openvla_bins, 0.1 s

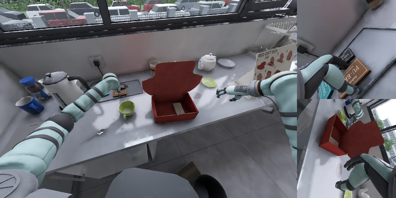R 392 -6 507, 21 37 90, -85 -39 36, 43, tips 12 11 105, 18 67 106, 3 68 105. L -218 -50 739, 1 67 75, 26 72 -65, 61, tips 13 -3 105, 18 -76 105, 3 -76 105. Base. Head 8 42. Camera 1383, -2 -66 -75

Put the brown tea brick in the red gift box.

128 128 128 128 128 128 139 128 128 128 128 128 128 128 128 128 128 128 128 128 128 128 189 128 127 128 128 130 128 128 129 128 128 128 128 128 128
